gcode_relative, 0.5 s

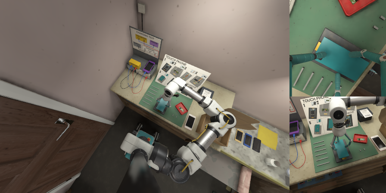R 470 -12 863, 1 0 -100, -100 5 0, 67, tips 0 -40 193, 34 20 193, -35 20 194. Camera 133 20 1756, 32 16 -93, 45 -89 0

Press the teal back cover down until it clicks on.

G91 G1 X-2.7 Y0.6 Z0.1 A-0.1 B0.3 C0.0 S39.9
M100 (thumb) 0.0 13.1 -8.0
M100 (index) -13.7 -7.9 -9.6
M100 (middle) 14.4 -8.1 -8.2
